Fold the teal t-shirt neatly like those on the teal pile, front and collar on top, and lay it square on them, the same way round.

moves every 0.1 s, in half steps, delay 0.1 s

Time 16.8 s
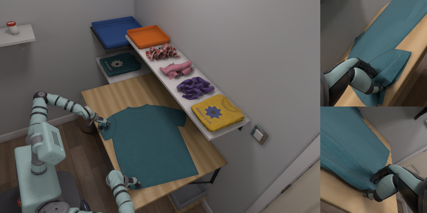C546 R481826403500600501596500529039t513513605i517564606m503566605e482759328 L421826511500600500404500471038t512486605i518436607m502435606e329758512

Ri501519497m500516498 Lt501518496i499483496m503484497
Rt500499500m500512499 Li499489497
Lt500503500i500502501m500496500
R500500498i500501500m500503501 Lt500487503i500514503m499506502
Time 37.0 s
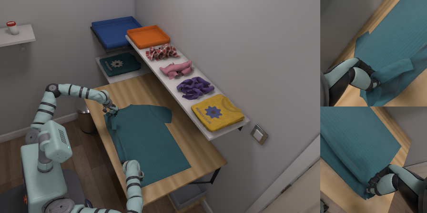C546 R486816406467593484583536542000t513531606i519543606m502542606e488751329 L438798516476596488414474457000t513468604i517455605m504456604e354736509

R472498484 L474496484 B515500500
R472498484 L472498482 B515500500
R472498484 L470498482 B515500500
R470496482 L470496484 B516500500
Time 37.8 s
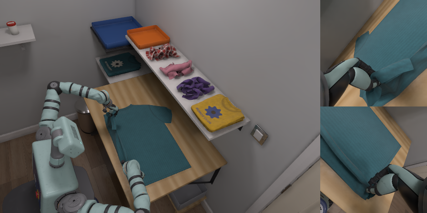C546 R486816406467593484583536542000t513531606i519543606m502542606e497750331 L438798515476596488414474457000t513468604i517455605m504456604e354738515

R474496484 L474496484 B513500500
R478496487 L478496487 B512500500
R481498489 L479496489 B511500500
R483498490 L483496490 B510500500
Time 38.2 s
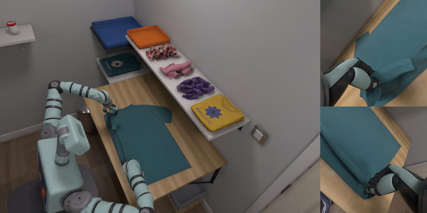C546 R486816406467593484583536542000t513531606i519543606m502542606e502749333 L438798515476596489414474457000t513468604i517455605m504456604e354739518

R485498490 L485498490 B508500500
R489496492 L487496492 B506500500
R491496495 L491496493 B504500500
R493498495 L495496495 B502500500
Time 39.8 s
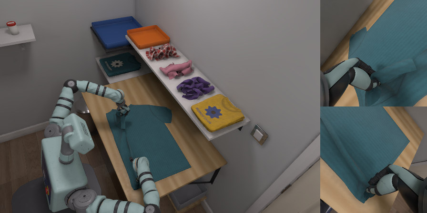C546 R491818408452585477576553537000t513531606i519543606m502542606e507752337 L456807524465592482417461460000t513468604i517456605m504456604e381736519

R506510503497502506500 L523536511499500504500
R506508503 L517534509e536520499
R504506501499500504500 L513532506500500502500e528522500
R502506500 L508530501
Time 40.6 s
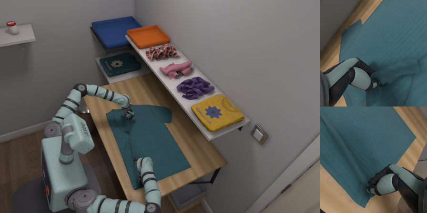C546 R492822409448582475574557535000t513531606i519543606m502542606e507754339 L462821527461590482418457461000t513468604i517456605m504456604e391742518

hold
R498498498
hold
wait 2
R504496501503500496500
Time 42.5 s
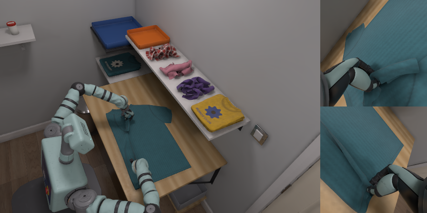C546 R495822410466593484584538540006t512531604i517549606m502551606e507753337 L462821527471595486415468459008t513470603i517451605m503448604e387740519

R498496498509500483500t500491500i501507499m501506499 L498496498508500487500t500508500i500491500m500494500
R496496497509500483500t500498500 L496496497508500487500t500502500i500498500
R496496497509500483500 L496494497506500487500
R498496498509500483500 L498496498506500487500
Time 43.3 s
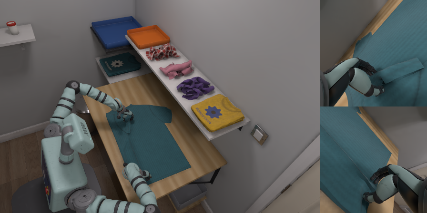C546 R496822411491599496590510543036t513515604i518563605m503563605e507753336 L462821527491599496410490457036t513485605i518437605m503436605e380739520

R498498498500500498500
hold
hold
R504498501500500498500 L494504487505500491500
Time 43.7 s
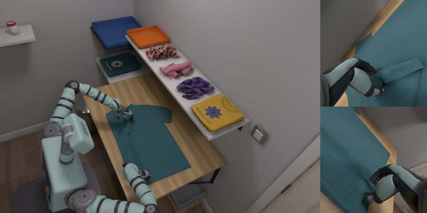C546 R496822411492600496590508543036t513515604i518563605m503563605e507753337 L462821527492600496410491457036t513485605i518437605m503436605e379739520

R512498504503500496500 L491510477510500483500
R513498506503500494500 L496508475511500479500e493506503
R511498506503500494500 L505508480509500477500e502506502
R512498504503500494500 L516504490507500483500e518504499
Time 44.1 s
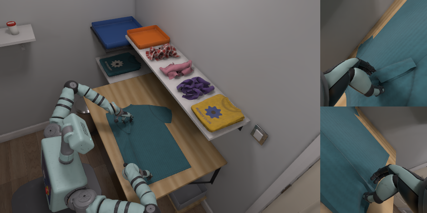C546 R498822412495600498590506543036t513515604i518563605m503563605e507753337 L462822524503600502410503457036t513485605i518437605m503436605e377739521

R514500504503500494500 L525500497503500490500e529494494
R513500506503500494500 L528496502503500494500
R513498506503500494500 L528496504503500494500
R512498504503500494500 L526496504503500494500
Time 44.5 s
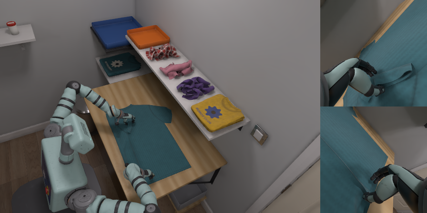C546 R502822413499600499590501543036t513515604i518563605m503563605e507754337 L467823523512599505410513457036t513485605i518437605m503436605e381739520

R511498506503500494500 L526496504503500494500
R511498506503500494500 L526496504503500496500
R514498504503500494500 L528496504503500496500
R514498504503500494500e499488510 L528496504503500494500
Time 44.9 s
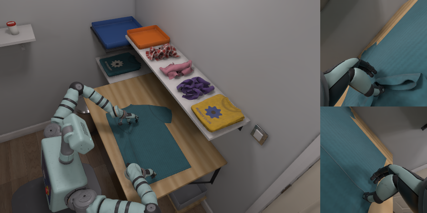C546 R505822415504600501590496543036t513515604i518563605m503563605e507754338 L474823525515599507411517458036t513485605i518437605m503436605e387741519

R511498506503500494500e500474514 L528496504503500494500
R511496508503500494500e499468518 L526496504503500494500
R511498506503500494500e497466522 L526498504503500494500
R511496506503500494500e494460525 L528496504503500494500
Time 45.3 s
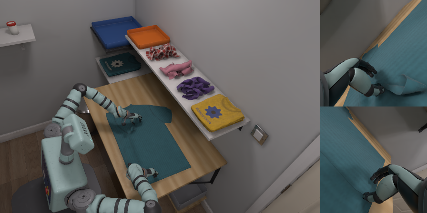C546 R508823416507600503590492543036t513515604i518563605m503563605e507750341 L480824526518598509412520458036t513485605i518437605m503436605e391742518

R511496506503500494500e491456533 L526496504503500494500
R511498506503500494500e488454539 L526496504503500494500e521516497
R512496504503500494500e486454538 L524494501503500494500e514526502
R508498501e492474525 L512496502e508520503
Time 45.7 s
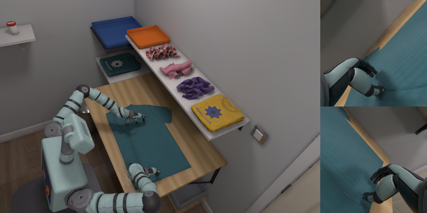C546 R511823418511599506589487543036t513515604i518563605m503563605e505739347 L487823527522597510412524458036t513485605i518437605m503436605e395744517

Re496492512 L502496500e506512501
hold
L498496498
hold
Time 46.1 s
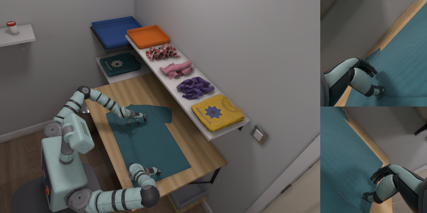C546 R512823419513599506589486543036t513515604i518563605m503563605e504735350 L489823527523597511413526459036t513485605i518437605m503436605e395747518

hold
R500486500500500502500 L498476500497500504500
R502472500497500504500 L498454500497500508500
R506464501497500504500 L496442501497500510500
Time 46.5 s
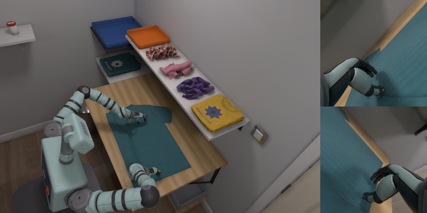C546 R513821419512599506589487543036t513515604i518563605m503563605e503734349 L489820527522597510412524458036t513485605i518437605m503436605e395743517

R508464503497500506500 L492440503494500511500e500458484
R511464506497500506500 L486442502494498511500
R517466507497500506500 L476448501496498512500
R521468509497500506500 L464450495497500510500
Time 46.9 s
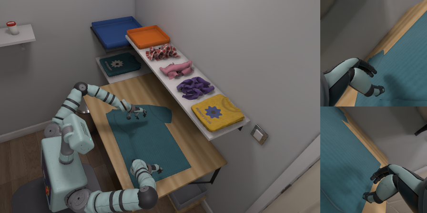C546 R514815419508600504590491543036t513515604i518563605m503563605e501731347 L487810528515599507411516457036t513485605i518437605m503436605e393736515

R523468511499500504500 L451452489495500509500
R526470514499500504500 L440456483495500509500
R532474515497500504500 L432462480496500512500
R534478515497500504500 L428470480496500512500
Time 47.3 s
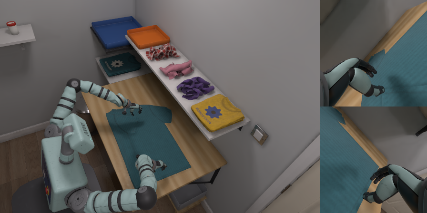C546 R521808423503600502590496543036t513515604i518563605m503563605e500728346 L475799526507600503410508457036t513485605i518437605m503436605e379730516

R532480515497500504500 L426476479495500509500
R530484514499500504500 L430482480497500508500
R527488512500500502500 L440488481497498508500
R515494506 L464494487
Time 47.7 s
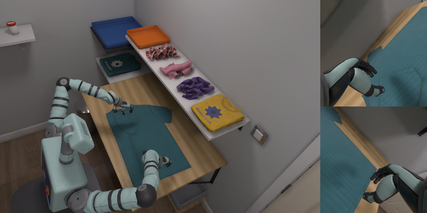C546 R528804426500600500590500543036t513515604i518563605m503563605e500728348 L459794522502600501410502457036t513485605i518437605m503436605e364733518

hold
hold
hold
hold
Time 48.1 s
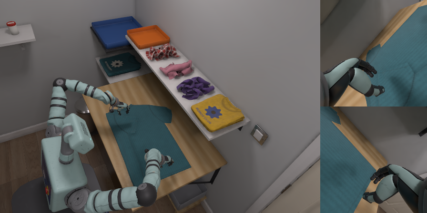C546 R529804427500600500590500543036t513515604i518563605m503563605e500728349 L457794521500600500410500456036t513485605i518437605m503436605e363733518

hold
R499496496
R499496496
L498496498
hold
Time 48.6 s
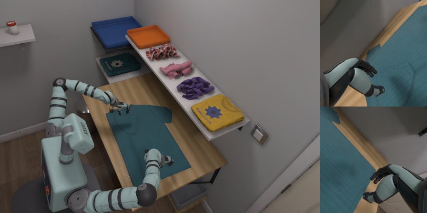C546 R529804427500600500590500543036t513515604i518563605m503563605e500728348 L457794521500600500410500456036t513485605i518437605m503436605e363733518

hold
L498496500
L493492505
L488488514502496498500
L482484524504492499500
L477480533507490497500e482504499
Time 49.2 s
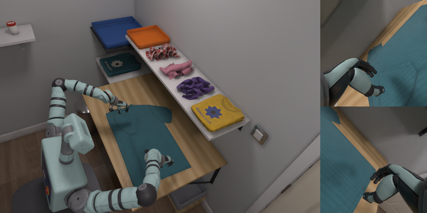C546 R529804427500600500590500543036t513515604i518563605m503563605e500728348 L455793523501600501411501454036t513485605i518437605m503436605e361734518

L470478540507488497500e474506498
L467478544505486497500e472512500
L467484544503486496500e473520504
L468488538501486496500
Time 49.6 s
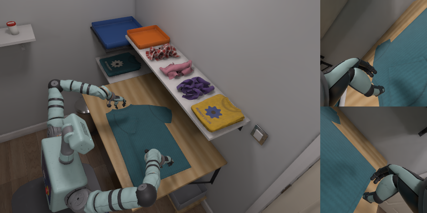C546 R529804427500600500590500543036t513515604i518563605m503563605e500728348 L449789533503600504416505446036t513485605i518437605m503436605e354737519

L473496531498488498500
R498498498 L485504520496492497500e492534513
L497510510494496497500e502546516
L511514495492500499500e513548520
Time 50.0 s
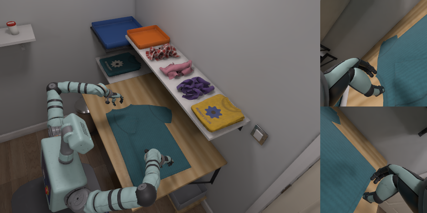C546 R529804427500600500590500543036t513515604i518563605m503563605e500728348 L445790540505600502420506440036t513485605i518437605m503436605e349745521

L518514484494504501500e525542520
L528512474496508501500e535544521
L537510465498512502500e543546522
L542506462500514502500e552536520
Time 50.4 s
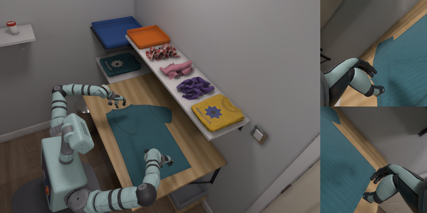C546 R529804427500600500590500543036t513515604i518563605m503563605e500728348 L452794535504600497417502444036t513485605i518437605m503436605e356757526

L542502460501514504500e552522516
L540498461501514504500e549518513
L533492466504514503500e545512509
L524494471504510503500e538506505
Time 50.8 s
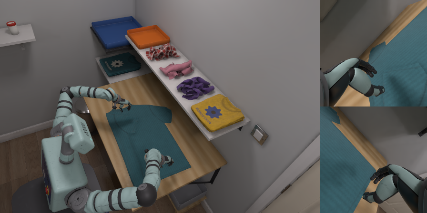C546 R529804427500600500590500543036t513515604i518563605m503563605e500728348 L461795527500600499412500453036t513485605i518437605m503436605e366760529

L515492478502508500500e526506504
L508496487e516506502
hold
hold
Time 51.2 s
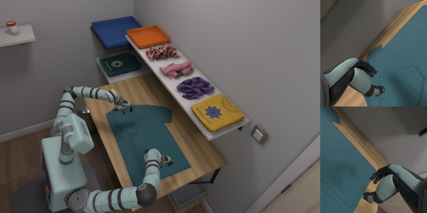C546 R529804427500600500590500543036t513515604i518563605m503563605e500728348 L463794524500600499410500456036t513485605i518437605m503436605e369760529

L498496498502500500500
hold
B502500500
B510500500
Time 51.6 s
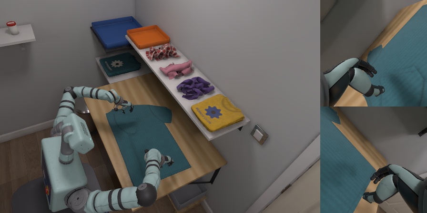C546 R529804427500600500590500543036t513515604i518563605m503563605e500728348 L463794524500600500410500456036t513485605i518437605m503436605e369760529

L500498500 B523500500
B534500500
B538500500
B533500500
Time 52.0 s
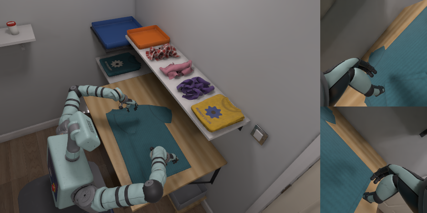C546 R539804432500600500590500543036t513515604i518563605m503563605e508728353 L473794530500600500410500456036t513485605i518437605m503436605e378760533

B521500500
hold
hold
R493492495500500500500
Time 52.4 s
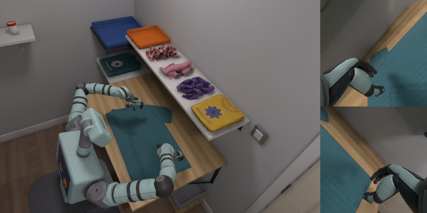C546 R546804436500600500590500543036t513515604i518563605m503563605e517728357 L480794534500600500410500456036t513485605i518437605m503436605e385759538

R504502501
hold
hold
hold
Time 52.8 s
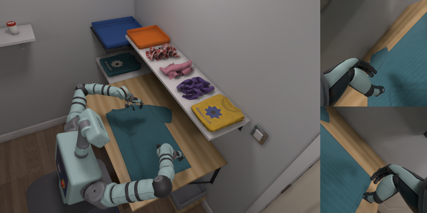C546 R546804436500600500590501543036t513515604i518563605m503563605e517728358 L480795534500600500410500456036t513485605i518437605m503436605e386760538

hold
hold
hold
R500504500 L502504500
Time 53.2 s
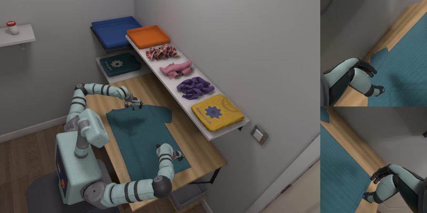C546 R545804435500600500590500543036t513515604i518563605m503563605e516728357 L479794533500600500410500456036t513485605i518437605m503436605e385760538

R500520500e516538498 L502520500e510522503
R500540498500500502500e527566494 L500538498500500502500e509534507
R502552498e529578494 L500550498e509542507
R502544498e525570494 L502542500e505538509
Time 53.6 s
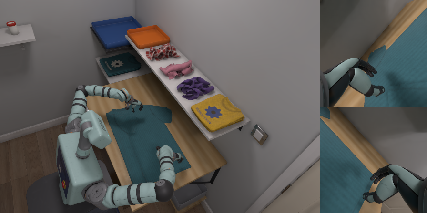C546 R545811436499600499590501543036t513515604i518563605m503563605e519735357 L479801534499600500410499456036t513485605i518437605m503436605e386764538

R500534498e523566491 L498534498e505540509
R494528497e524570489 L495526495e503540507
R494514497500500498500e520560489 L495514495500500498500e503528505
R497496495e514544490 L494498497e502518502
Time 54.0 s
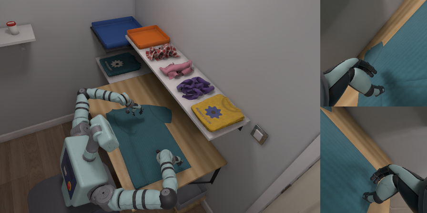C546 R546819436499600500590501543036t513515604i518563605m503563605e525751354 L480810534499600500410499456036t513485605i518437605m503436605e386772540

L496492497
hold
hold
hold
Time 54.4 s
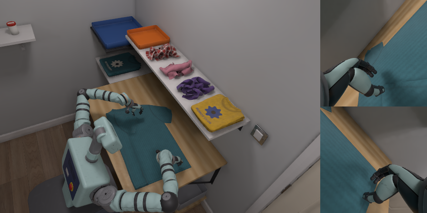C546 R545818435500600500590500543036t513515604i518563605m503563605e526756352 L479809533500600500410500456036t513485605i518437605m503436605e385773540

R506500501t500499500m500501500 L519502507500504500500t500501500i500499500
R514500502 L542502516500506500500
R520498505 L556504520500508500500
R521496505 L562506521500510498500
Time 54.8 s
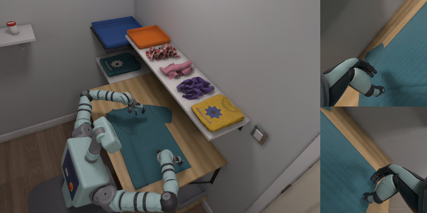C546 R548819436499600500590501543037t513515604i518563605m503564605e526756353 L487810537499600500408499460037t513486605i518436605m503436605e394779542

R524496503 L569506524500510498500
R526498504 L575506529502512498500
R527498506 L579506530502512498500
R527496506502500498500 L581506530502512498500
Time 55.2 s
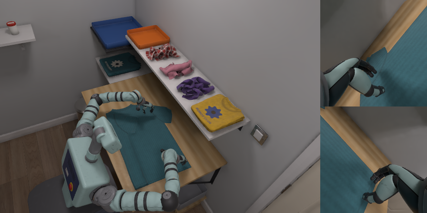C546 R553819438499600499590501543037t513514604i518563605m503564605e527757354 L501811542499600500405499468037t513486605i518436605m503436605e406786542

R527496506 L581506530502514498500
R527498506 L581504530502514498500
R525498506 L580504532502512498500
R525496506 L577506529502510498500
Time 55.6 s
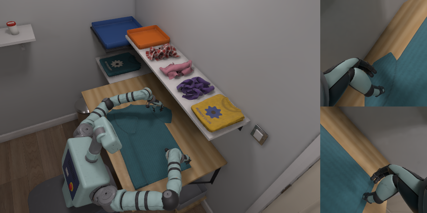C546 R560819439500600500590500543037t513514604i518563605m503564605e528758355 L520813549499600499403499478037t513486605i518436605m503436605e425791538

R524494503 L571506526503510496500
R520496503 L565504526503510496500
R518496505 L555502522502508498500
R514496504 L546500517502506498500
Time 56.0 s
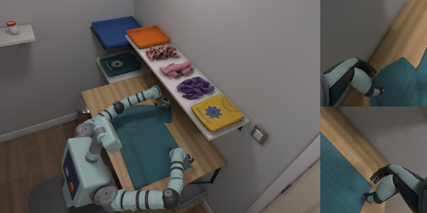C546 R565818441500600500590500543037t513514604i518563605m503564605e528759357 L536815555499600499401499486037t513486605i518436605m503436605e444789528

R508496501 L525500508
L503498496504500499500
hold
hold
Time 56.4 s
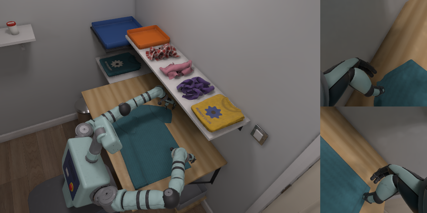C546 R567818441500600500590500543037t513514604i518563605m503564605e528759358 L541816557500600500401500488037t513486605i518436605m503436605e456781517

hold
hold
R498506498 L495504495500500500500e509506491
R500522500e513536506 L495524495e510540503
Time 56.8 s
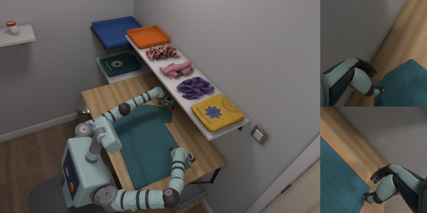C546 R567818441500600500590500543037t513514604i518563605m503564605e528759358 L541816557500600500401500488037t513486605i518436605m503436605e456781517

R502534500498500502500e520558503 L495538495500502502500e503578519
R500530500e520560499 L496532497e505586521
R496510499500500500500e515544496 L494508497500500498500e506562511
R496486497503500496500e505518497 L490484497e506520499
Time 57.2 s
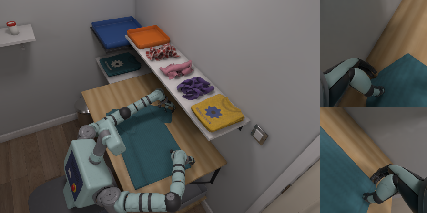C546 R567826441499600499590501543037t512514604i518563605m503564605e532769358 L542824558499600500401499489037t513486605i518436605m503436605e457796521

L489480492
hold
hold
hold
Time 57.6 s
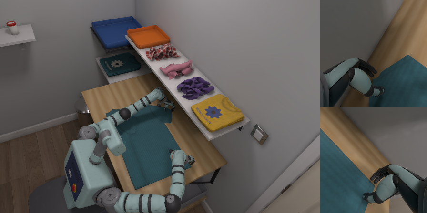C546 R567824441501600501590499543037t512514604i518563605m503564605e532771356 L540821557500600500401500488037t513486605i518436605m503436605e457799521

R502502502 L502508498
R504502503500500502500 L504512499500498500500
R505504505 L504514501
R503504505 L504514501
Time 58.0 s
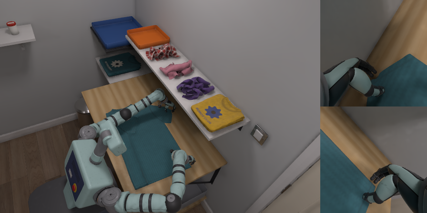C546 R568825442499600500590500543037t512514604i518563605m503564605e532772358 L542824558500600500401500488037t513486605i518436605m503436605e458797520

R502502502500502500500 L500508498
hold
hold
hold
hold
